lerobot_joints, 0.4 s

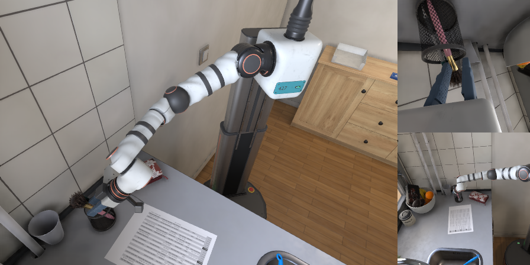R joints 13 66 48 -157 60 -113, 333 -698 1021, 0 -70 -71, 100 -2 2, 29. Torso joints 930. Camera 735 -518 1700, -69 22 -69, 23 97 7
{"j1.pos": 12.8, "j2.pos": 65.6, "j3.pos": 47.8, "j4.pos": -157.1, "j5.pos": 59.7, "j6.pos": -112.8, "grip.pos": 30, "t1.pos": 929.5}

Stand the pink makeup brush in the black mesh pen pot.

{"j1.pos": 4.3, "j2.pos": 72.2, "j3.pos": 60.6, "j4.pos": -150.1, "j5.pos": 67.2, "j6.pos": -105.5, "grip.pos": 77, "t1.pos": 929.6}
